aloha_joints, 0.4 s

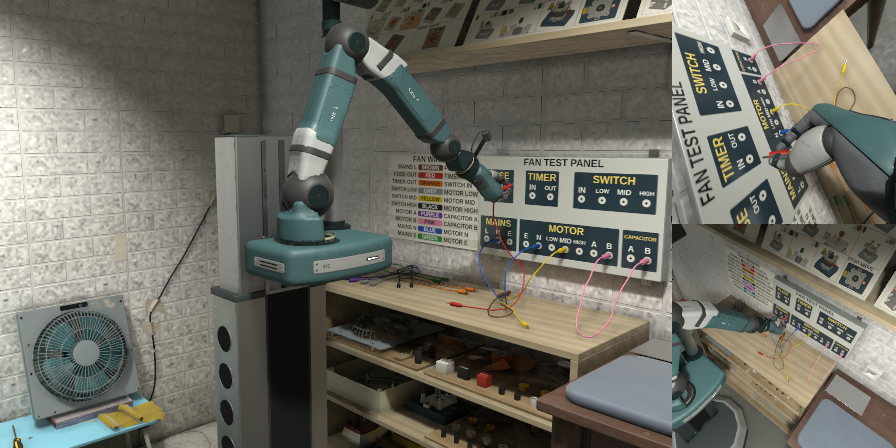R joints -77 11 125 -9 144, 184 571 332, -13 99 -8, 47 -1 -88, 1, tips 17 35 124, 16 58 126, 7 45 62. Torso joints 660. Base. Camera 1120 -815 457, -76 64 -14, 65 76 -1
[-1.345, 0.188, 2.179, -0.159, 2.521, 0.01, 0.017, 0.035, 0.124, 0.016, 0.058, 0.126, 0.007, 0.045, 0.062, 0.660, 0.000, 0.000, 0.000]

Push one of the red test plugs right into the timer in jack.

[-1.348, 0.292, 1.886, 0.267, 2.337, 0.00, 0.017, 0.042, 0.122, 0.017, 0.052, 0.123, 0.007, 0.045, 0.063, 0.660, 0.000, 0.000, 0.000]
